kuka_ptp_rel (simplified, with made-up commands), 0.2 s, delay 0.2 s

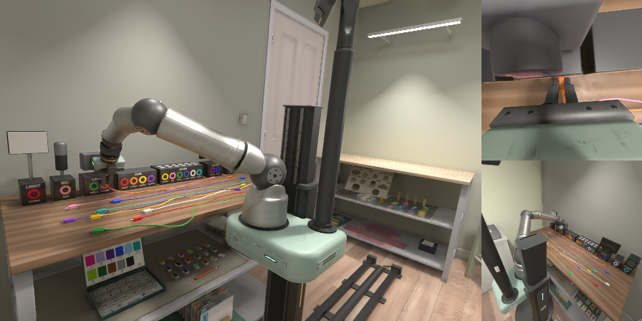R joints 26 64 -66 82 64 47 -10, 323 -631 53, 0 -43 -90, -100 0 0, 12. Torso joints 466. Base. Camera 655 491 364, -70 -70 -17, -71 70 6

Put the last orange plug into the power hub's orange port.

PTP_REL {A1 -0.27, A2 -0.39, A3 -0.14, A4 0.43, A5 -0.18, A6 0.02, A7 -0.10}
GRIP(25.7)
